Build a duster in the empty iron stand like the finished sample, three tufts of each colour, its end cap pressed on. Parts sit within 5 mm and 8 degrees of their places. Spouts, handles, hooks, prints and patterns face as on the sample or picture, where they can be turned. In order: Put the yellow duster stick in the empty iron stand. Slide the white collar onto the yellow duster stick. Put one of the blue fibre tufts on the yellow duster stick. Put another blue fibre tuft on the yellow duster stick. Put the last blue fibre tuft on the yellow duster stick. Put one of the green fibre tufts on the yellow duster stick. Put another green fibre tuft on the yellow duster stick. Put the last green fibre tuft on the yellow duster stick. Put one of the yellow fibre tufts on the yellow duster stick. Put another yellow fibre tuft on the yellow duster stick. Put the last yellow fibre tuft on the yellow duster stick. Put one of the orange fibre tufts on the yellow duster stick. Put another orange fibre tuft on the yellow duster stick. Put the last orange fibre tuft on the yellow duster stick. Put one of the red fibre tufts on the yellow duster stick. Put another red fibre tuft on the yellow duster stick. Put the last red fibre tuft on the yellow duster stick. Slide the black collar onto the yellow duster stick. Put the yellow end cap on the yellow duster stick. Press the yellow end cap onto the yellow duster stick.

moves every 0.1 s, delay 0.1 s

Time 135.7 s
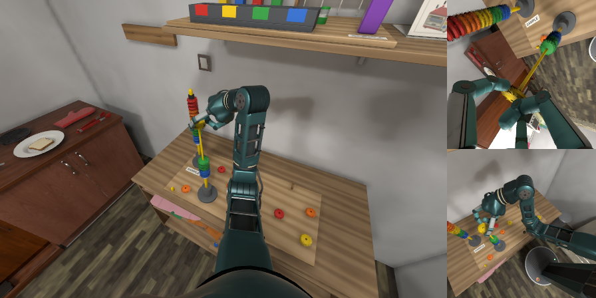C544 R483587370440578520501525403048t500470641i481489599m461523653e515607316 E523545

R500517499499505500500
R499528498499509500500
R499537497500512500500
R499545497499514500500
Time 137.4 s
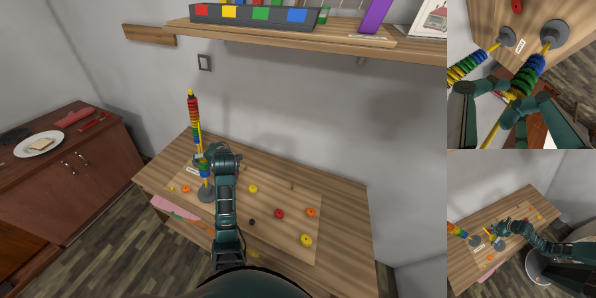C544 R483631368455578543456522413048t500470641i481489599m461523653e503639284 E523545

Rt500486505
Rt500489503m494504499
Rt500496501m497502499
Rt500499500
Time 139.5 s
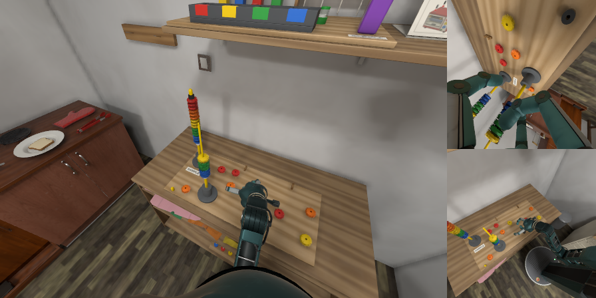C544 R522654341476579557427524436064t500456644i481489599m451528653e506649246 E523545

R543523478499512499500
R543523478500513499500
R544524477500513500500
R544524477500513500500
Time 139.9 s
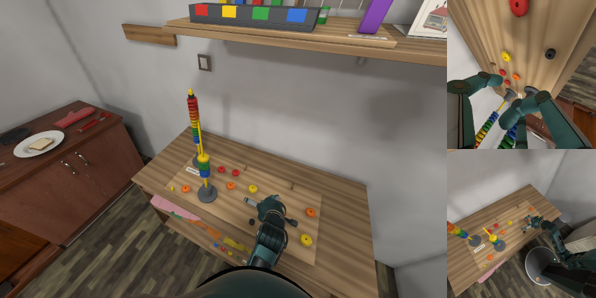C544 R541664332486579560417524450064t500456644i481489599m451528653e502649238 E523545

R544523478500513500500
R544523478500514500500
R544522479500514499500
R545522479500514499500
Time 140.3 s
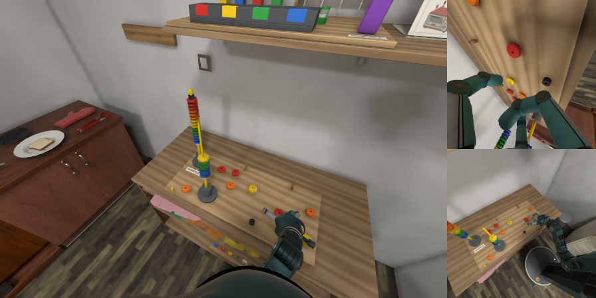C544 R559674322497579562409523467064t500456644i481489599m451528653e499649236 E523545

R546522480500513499500
R545523480500512499500
R544523480500512499500
R540523481500511499500
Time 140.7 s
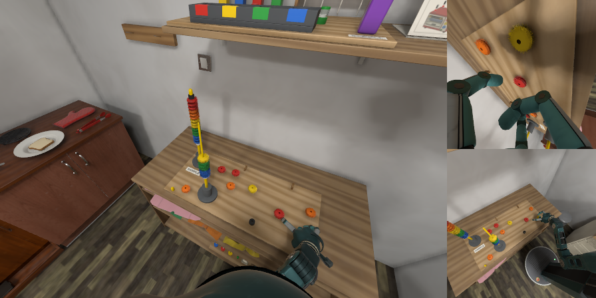C544 R579684314509578562404524484064t500456644i481489599m451528653e501649239 E523545

R534522484500509499500
R523520489500507499500
R513516493
R505509497
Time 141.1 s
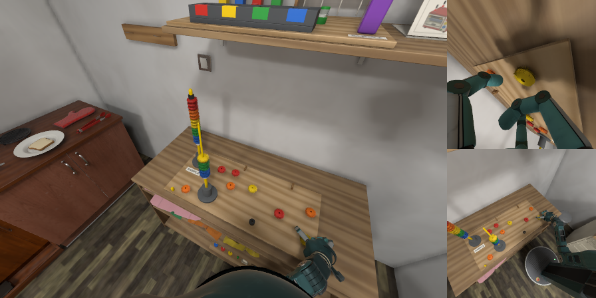C544 R591692308517578561403524495064t500456644i481489599m451528653e505650242 E523545

R501503499500501500500
hold
hold
R499509500
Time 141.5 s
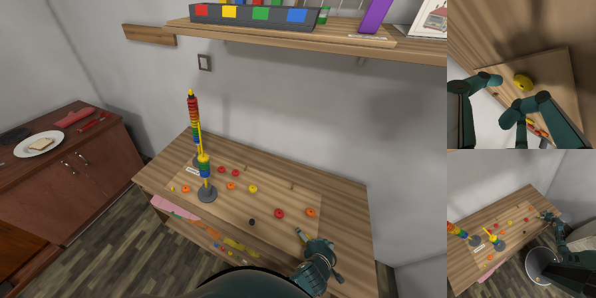C544 R592694307517578560403524496064t500456644i481489599m451528653e506650243 E523545

R499518499
R499521500
R500518500
R500511500
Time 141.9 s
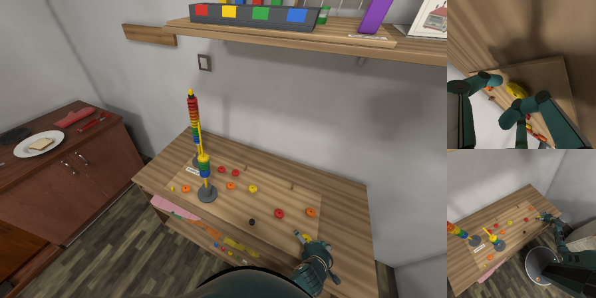C544 R592701307517578560403524496064t500456644i481489599m451528653e506650243 E523545

R500504500
R500500500
hold
Rt500505499m508495500
Rt500511499
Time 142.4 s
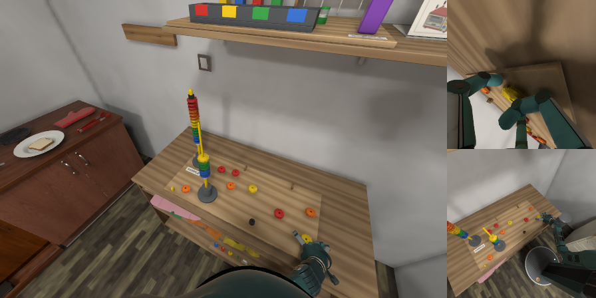C544 R592703307517578560403524496064t500457644i481489599m451528653e506649243 E523545

Rt500511499m508495500
Rt500509498m507496500
Rt500506498m506496500
Rt500505498m506496500
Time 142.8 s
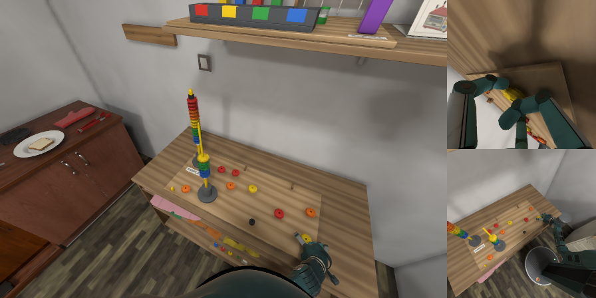C544 R592703307517578560403524496049t500468642i481489599m461523653e506649243 E523545

Rt500504498m507496500
Rt500504498
Rt500504498
Rt500505498
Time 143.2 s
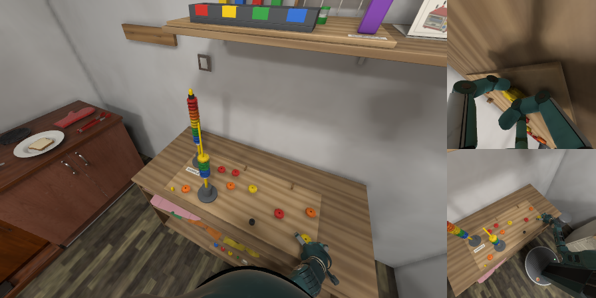C544 R592702307517578560403524496048t500470642i481489599m461522653e506649243 E523545

hold
hold
R498492502500498500500
R495482504499497500500
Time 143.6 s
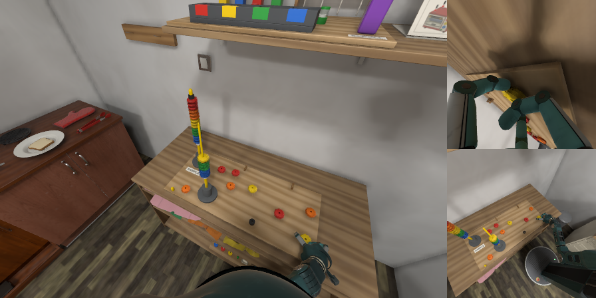C544 R592702307517578560403524496048t500470642i481489599m461523654e506649243 E523545

R488471509498494500500
R481465514498490501500
R475460518498487501500
R471458520498486501500
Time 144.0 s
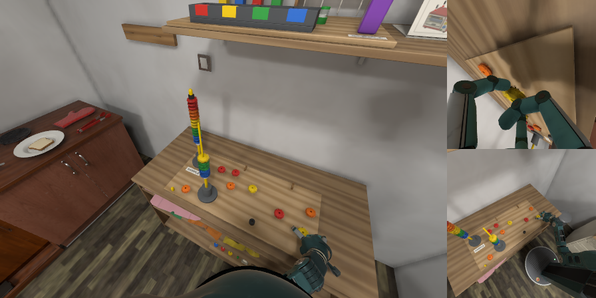C544 R586690311510579560404524485048t500470641i481489599m461523654e505650242 E523545

R469458520498485501500
R468459520499484501500
R467460520500484501500
R467460520500484501500
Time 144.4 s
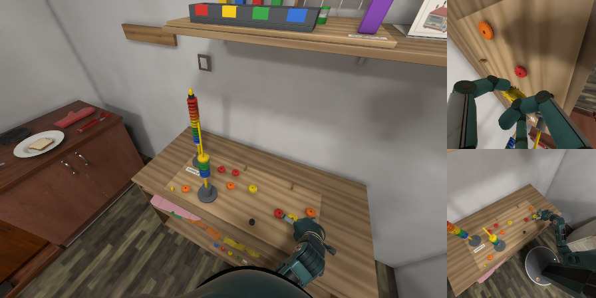C544 R572673320497581558409523464048t500470641i481489599m461523654e506650243 E523545

R467460520501484502500
R467460520501484502500
R467460521502484502500
R468460521502484502500
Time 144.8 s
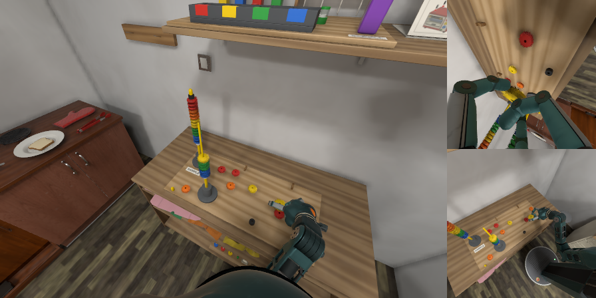C544 R558656328483581557419522445048t500470641i481489599m461523654e511649248 E523545

R470460521502484502500
R470458522502485502500
R470458522503485502500
R470459521503485502500
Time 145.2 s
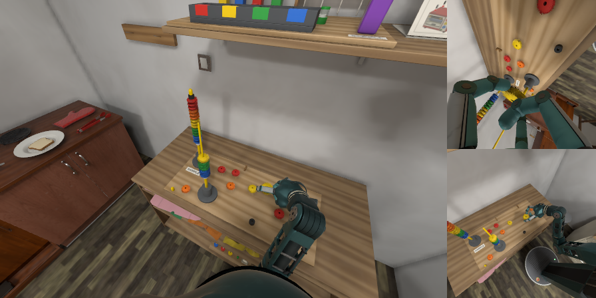C544 R544639337469578554433522429048t500470641i481489599m461523654e520647258 E523545

R470459520502486502500
R470457519502486502500
R469457519502486502500
R470457518501486501500
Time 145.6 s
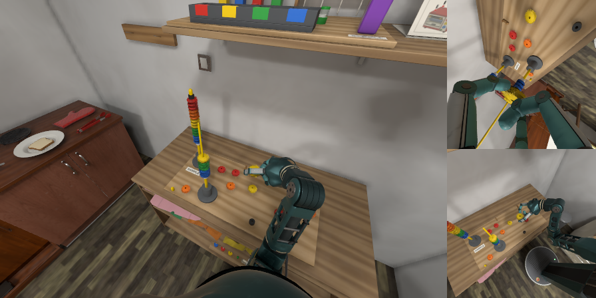C544 R531621345457576548449523417048t500470641i481489599m461523654e528640274 E523545

R469457517501487501500
R469457516501487501500
R467457515501487501500
R467458515501488500500
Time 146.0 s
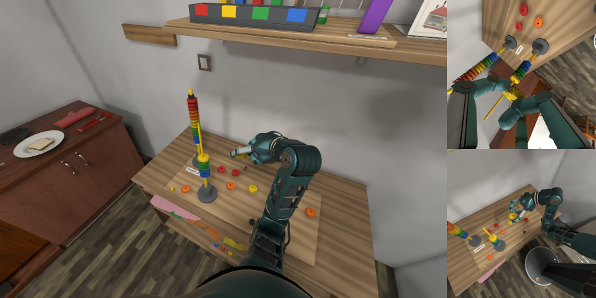C544 R518603352447575540465524409048t500470641i481489599m461523654e532628292 E523545

R465459516500488500500
R463461517500488500500
R461465519500487499500
R460470521501487498500
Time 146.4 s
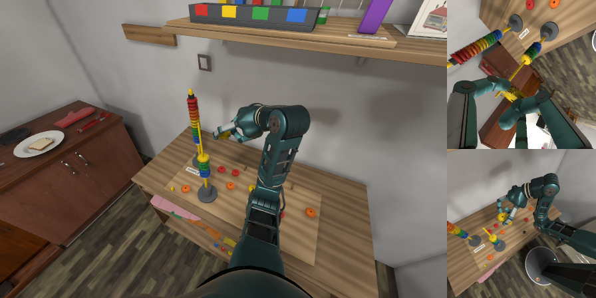C544 R503586359441575530482524405048t500470641i481489599m461523654e529613308 E523545

R460478522501489498500
R463487522501491498500
R472497518500493498500
R483503512500496499500
